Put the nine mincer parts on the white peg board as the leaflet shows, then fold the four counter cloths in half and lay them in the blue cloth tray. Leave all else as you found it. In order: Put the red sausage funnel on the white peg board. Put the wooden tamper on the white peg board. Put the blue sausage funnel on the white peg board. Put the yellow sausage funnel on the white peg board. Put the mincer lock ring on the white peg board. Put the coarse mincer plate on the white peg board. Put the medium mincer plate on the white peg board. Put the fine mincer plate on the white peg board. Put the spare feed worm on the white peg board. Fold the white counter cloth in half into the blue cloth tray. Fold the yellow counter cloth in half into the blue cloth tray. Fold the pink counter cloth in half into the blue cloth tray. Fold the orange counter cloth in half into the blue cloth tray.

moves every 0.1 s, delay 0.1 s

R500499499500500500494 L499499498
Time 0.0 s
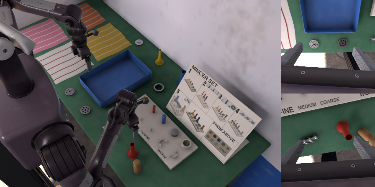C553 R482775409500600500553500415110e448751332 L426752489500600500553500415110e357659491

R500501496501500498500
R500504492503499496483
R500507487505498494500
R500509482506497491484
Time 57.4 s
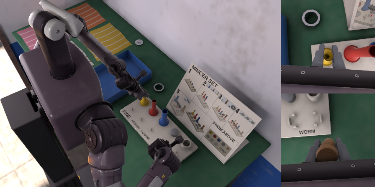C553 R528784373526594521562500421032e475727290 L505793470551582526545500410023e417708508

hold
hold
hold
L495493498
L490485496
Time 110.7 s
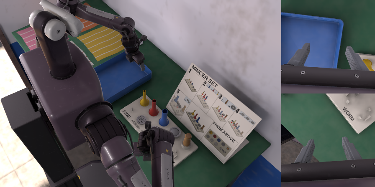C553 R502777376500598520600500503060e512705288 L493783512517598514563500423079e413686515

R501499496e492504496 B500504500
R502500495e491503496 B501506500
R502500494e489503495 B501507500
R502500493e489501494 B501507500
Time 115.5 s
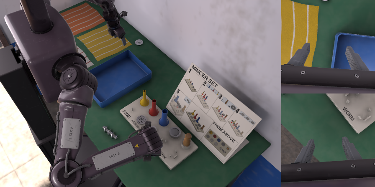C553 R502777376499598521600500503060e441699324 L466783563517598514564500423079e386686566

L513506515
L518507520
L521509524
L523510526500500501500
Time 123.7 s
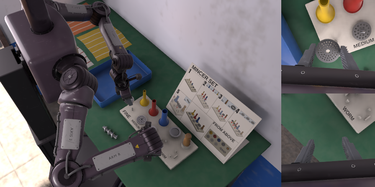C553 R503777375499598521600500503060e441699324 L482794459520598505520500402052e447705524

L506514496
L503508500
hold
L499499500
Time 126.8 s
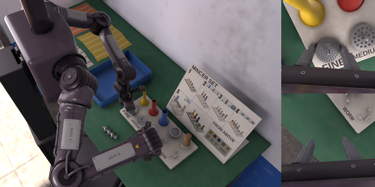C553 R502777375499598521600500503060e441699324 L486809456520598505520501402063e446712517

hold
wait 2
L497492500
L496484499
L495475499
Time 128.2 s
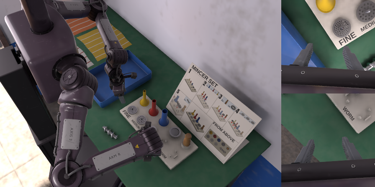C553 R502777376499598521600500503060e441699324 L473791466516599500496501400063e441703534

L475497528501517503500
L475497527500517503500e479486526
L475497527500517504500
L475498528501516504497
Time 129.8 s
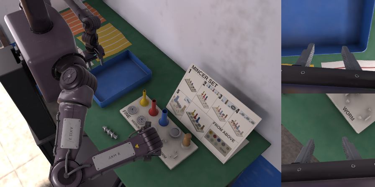C553 R502777376499598521600500503060e441699324 L432790518501600499411501454059e387683566

L490500514501507501500e480502500
L494500507501504500500
hold
L499500500500500500500
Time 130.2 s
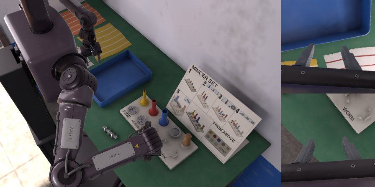C553 R502777376499598521600500503060e441699324 L428790524500600500406500465059e378683566

hold
R498500500
R494501504499497500500
R489502509499494499500 L499499500
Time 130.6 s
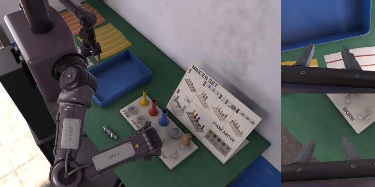C553 R502777376499598521600500503060e441699324 L428790524500600500406500465059e378683566

R485503515498492499500
R480504519497489499500
R477505523497487498500
R474507525497485498500
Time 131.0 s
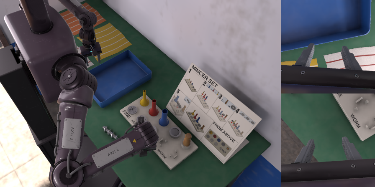C553 R496779382498598517599499516060e442699324 L428790524500600500406500465059e378683566

R473507526496485498500
R473507527496485498500e530495500
R474507527497484498500
R474506526497485499500
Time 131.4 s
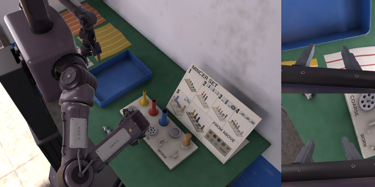C553 R484782394498599511592498538060e450697324 L428790524500600500406500465059e378683566

R478505522497488499500
R483504516498490499500e539499511
R485503513498492500500e525512512
R484503512498492500500e513525512
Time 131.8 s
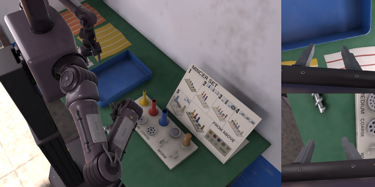C553 R475785403498600506583498556060e470696327 L428790524500600500406500465059e378683566

R485504512498492499500e503534513
R485505512499492499500
R486504514499492500500e507530519
R486506514498493500500e524521524
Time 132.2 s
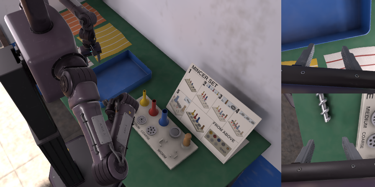C553 R469787409499600503576499565060e472708333 L428790524500600500406500465059e378683566

R485511516498494499500e532517527
R482515517499494499500e529516530
R482518515499496500500e520516527
R483521514e511514522
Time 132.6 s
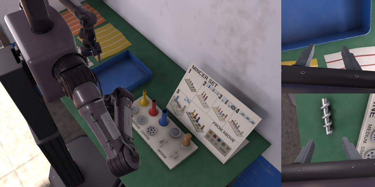C553 R462792416500600500569499573060e483717345 L428790524500600500406500465059e378683566

R486519511e504512515
R490515508
R494508504
R497502501
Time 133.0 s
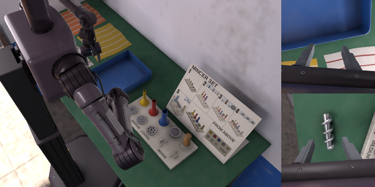C553 R457800421500600500568500573060e485723352 L428790524500600500406500465059e378683566

hold
hold
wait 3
R500500498
hold
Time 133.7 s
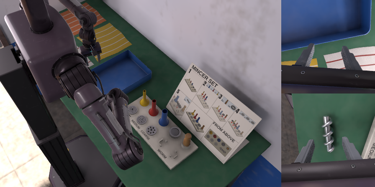C553 R456800422500600500568500573060e485723353 L428790524500600500406500465059e378683566

hold
R499503500
R499507499500500500496
R499510499
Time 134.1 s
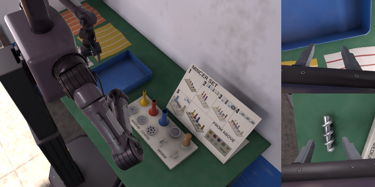C553 R456801422500600500568500573060e485723352 L428790524500600500406500465059e378683566

R499511499500500500493
R500514499
R500516499501500499494
R499515499
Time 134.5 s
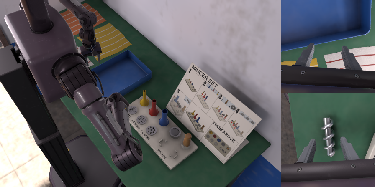C553 R456806422500600499568501574053e484723351 L428790524500600500406500465059e378683566

R499512499
R499510500
R500507500
R499503499
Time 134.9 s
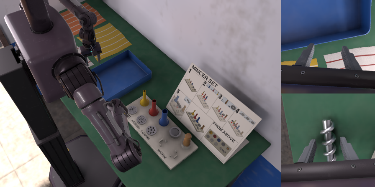C553 R456813421500600500568500573052e484722350 L428790524500600500406500465059e378683566

hold
hold
hold
R500500500500500500494
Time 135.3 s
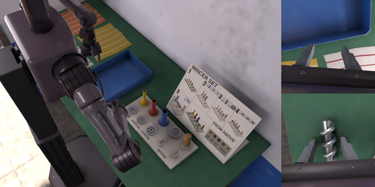C553 R456813421500600500568500573052e484722350 L428790524500600500406500465059e378683566

hold
hold
R499500499
hold
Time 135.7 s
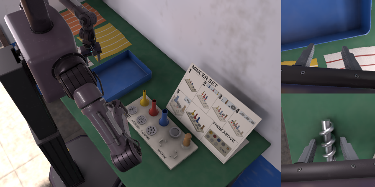C553 R456813422500600500568500573047e484722350 L428790524500600500406500465059e378683566

R499500499500500500494
hold
R499500499500500500494
hold
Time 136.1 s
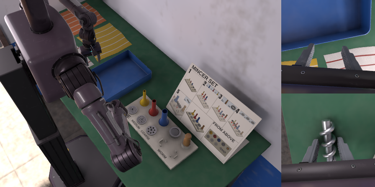C553 R456813421500600500568500573034e484722350 L428790524500600500406500465059e378683566

R499499499500500500494
hold
R500500500500500500494
hold
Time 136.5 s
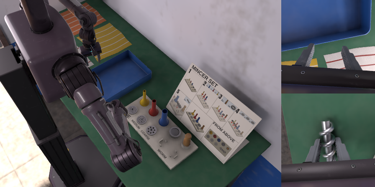C553 R456813421500600500568500573031e484722350 L428790524500600500406500465059e378683566

hold
hold
hold
R501493499
R502485499
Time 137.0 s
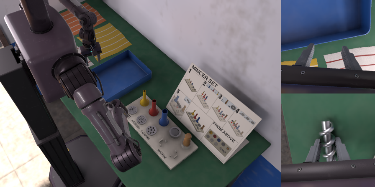C553 R456813421500600500568500573031e484722350 L428790524500600500406500465059e378683566

R502477498
R504471497
R511469495500501500500
R519471493e515485499
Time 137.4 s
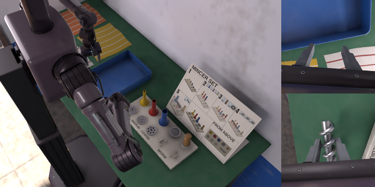C553 R458802421500600500568500573031e484721350 L428790524500600500406500465059e378683566

R529482489500502500500e518472494
R536492487500503500500e512468487
R537497486500503500500e506471485
R537498486500502500500
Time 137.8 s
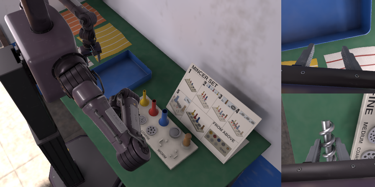C553 R472796417500600500571500571031e490711347 L428790524500600500406500465059e378683566

R538499487500502499500
R538498487500503499500
R537498487500503500500
R537499486500503500500
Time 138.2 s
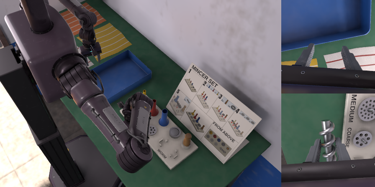C553 R489795411500600500573500568031e491700342 L428790524500600500406500465059e378683566

R537499487500503499500
R537498487500503499500
R537498486500503500500
R537498486500503500500
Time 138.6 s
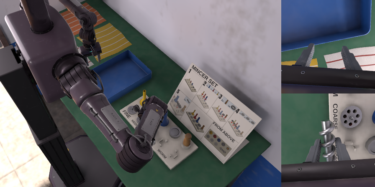C553 R506795405500600500576500565031e491695340 L428790524500600500406500465059e378683566

R537499487500503499500
R535502487500503499500
R530507490
R524512493
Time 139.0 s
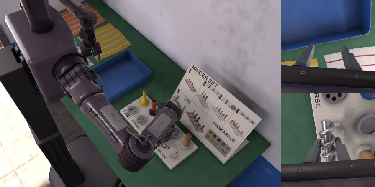C553 R523797400500600500579500561031e492694340 L428790524500600500406500465059e378683566

R516514495
R509512497
R503506499
hold
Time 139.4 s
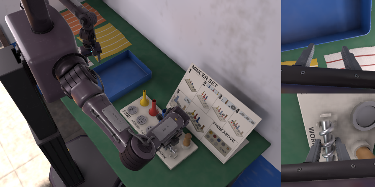C553 R529803398500600500579500561031e493698342 L428790524500600500406500465059e378683566

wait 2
L499500500
R499498500
hold
R499498501
hold
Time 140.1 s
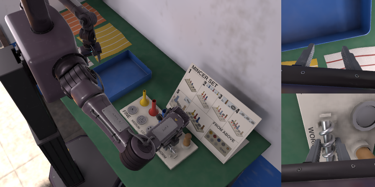C553 R529803398501600500579500561031e493698343 L428790524500600500406500465059e378683566

R499498500
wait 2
R499500500500500501500
R498501500
R498502499
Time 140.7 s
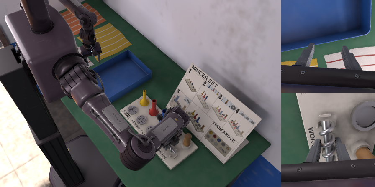C553 R529803398500600500579500561031e494699343 L428790524500600500406500465059e378683566

R499503499
R499503499
R498503500
R498504500
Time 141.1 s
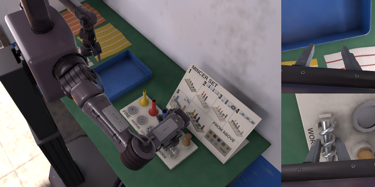C553 R529805398500600500579500561031e494700343 L428790524500600500406500465059e378683566

R499504500
R499504500
R499504500
R498503500
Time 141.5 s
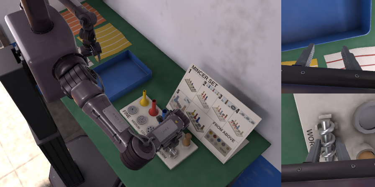C553 R529807398500600500579500561031e494701344 L428790524500600500406500465059e378683566

R498502500
R499501500
hold
hold
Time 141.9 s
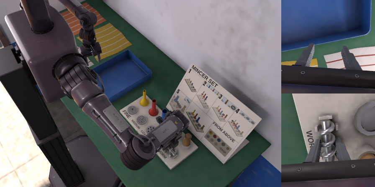C553 R529808398500600500579500561031e493702344 L428790524500600500406500465059e378683566

R499501500500500500514
hold
hold
hold
hold
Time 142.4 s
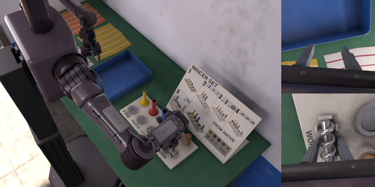C553 R529809398500600500579500561044e494702344 L428790524500600500406500465059e378683566

hold
hold
hold
R499491499
R498483499
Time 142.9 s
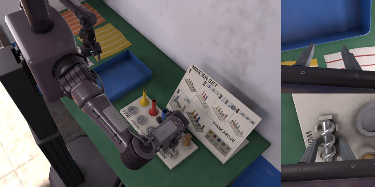C553 R529809398499600500579501561045e494702344 L428790524500600500406500465059e378683566

R498475499
R496469499500500500503
R492465502
R485466508500501500504
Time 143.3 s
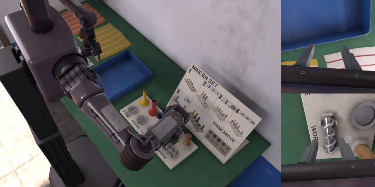C553 R528797398500600500579500561045e493696341 L428790524500600500406500465059e378683566

R477476517500502500500
R469489524500503500500
R466497527500503500500
R465499527500503500505
